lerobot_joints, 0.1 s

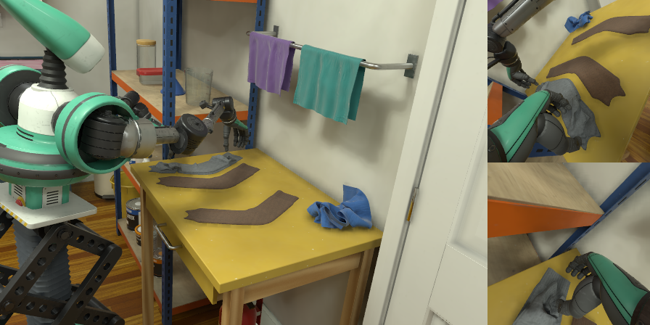R joints 83 3 -57 37 42 -61 23, 738 -50 917, 0 0 -100, 99 14 0, 55, tips 15 12 124, 21 82 126, 4 82 125, -12 83 122, -28 84 109. L joints 55 44 -51 121 58 -72 13, 457 56 917, 1 0 -100, -66 75 -1, 55, tips 15 -12 124, 21 -82 125, 4 -82 126, -12 -82 122, -28 -84 109. Torso joints 238. Base. Camera -516 -1087 1515, 73 57 -38, 63 -77 7
{"right_j1.pos": 82.7, "right_j2.pos": 2.8, "right_j3.pos": -57.5, "right_j4.pos": 36.8, "right_j5.pos": 41.9, "right_j6.pos": -61.1, "right_j7.pos": 23.0, "right_grip.pos": 57, "right_thumb_x.pos": 14.9, "right_thumb_y.pos": 11.5, "right_thumb_z.pos": 124.2, "right_index_x.pos": 21.4, "right_index_y.pos": 81.6, "right_index_z.pos": 125.5, "right_middle_x.pos": 4.2, "right_middle_y.pos": 81.6, "right_middle_z.pos": 125.1, "right_ring_x.pos": -12.5, "right_ring_y.pos": 82.7, "right_ring_z.pos": 121.9, "right_little_x.pos": -27.8, "right_little_y.pos": 84.3, "right_little_z.pos": 109.4, "left_j1.pos": 54.7, "left_j2.pos": 44.4, "left_j3.pos": -51.1, "left_j4.pos": 120.5, "left_j5.pos": 58.1, "left_j6.pos": -72.5, "left_j7.pos": 13.0, "left_grip.pos": 58, "left_thumb_x.pos": 15.2, "left_thumb_y.pos": -11.8, "left_thumb_z.pos": 124.4, "left_index_x.pos": 21.2, "left_index_y.pos": -82.3, "left_index_z.pos": 125.3, "left_middle_x.pos": 4.4, "left_middle_y.pos": -82.1, "left_middle_z.pos": 125.6, "left_ring_x.pos": -12.5, "left_ring_y.pos": -82.5, "left_ring_z.pos": 121.8, "left_little_x.pos": -27.7, "left_little_y.pos": -84.4, "left_little_z.pos": 109.0, "t1.pos": 237.6, "forward.pos": 0.0, "left.pos": 0.0, "turn_left.pos": 0.0}

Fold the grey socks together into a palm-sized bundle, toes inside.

{"right_j1.pos": 82.7, "right_j2.pos": 2.9, "right_j3.pos": -57.5, "right_j4.pos": 37.0, "right_j5.pos": 41.9, "right_j6.pos": -61.1, "right_j7.pos": 23.0, "right_grip.pos": 58, "right_thumb_x.pos": 14.8, "right_thumb_y.pos": 11.6, "right_thumb_z.pos": 124.2, "right_index_x.pos": 21.4, "right_index_y.pos": 81.8, "right_index_z.pos": 125.6, "right_middle_x.pos": 4.3, "right_middle_y.pos": 81.7, "right_middle_z.pos": 125.1, "right_ring_x.pos": -12.5, "right_ring_y.pos": 82.9, "right_ring_z.pos": 122.0, "right_little_x.pos": -27.3, "right_little_y.pos": 84.2, "right_little_z.pos": 109.4, "left_j1.pos": 54.7, "left_j2.pos": 44.4, "left_j3.pos": -51.0, "left_j4.pos": 120.5, "left_j5.pos": 58.1, "left_j6.pos": -72.5, "left_j7.pos": 12.9, "left_grip.pos": 58, "left_thumb_x.pos": 15.3, "left_thumb_y.pos": -12.3, "left_thumb_z.pos": 124.4, "left_index_x.pos": 21.2, "left_index_y.pos": -82.6, "left_index_z.pos": 125.2, "left_middle_x.pos": 4.4, "left_middle_y.pos": -82.0, "left_middle_z.pos": 125.6, "left_ring_x.pos": -12.5, "left_ring_y.pos": -82.0, "left_ring_z.pos": 121.8, "left_little_x.pos": -27.6, "left_little_y.pos": -83.6, "left_little_z.pos": 109.2, "t1.pos": 237.6, "forward.pos": 0.0, "left.pos": -0.1, "turn_left.pos": 0.0}
